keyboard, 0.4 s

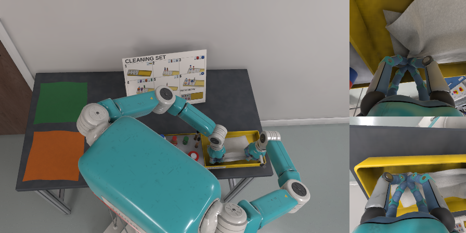R 475 1340 531, -14 99 -1, -76 -10 64, 0, tips 0 -9 120, 6 0 118, 0 4 118, -6 0 119. L 307 1342 511, 15 98 -16, 64 3 77, 3, tips 0 9 120, 10 0 120, 0 -8 120, -5 0 118. Base. Camera 2167, 7 87 48, 100 -8 0

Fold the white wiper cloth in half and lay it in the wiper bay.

R> r7 L> r7 w1 x3
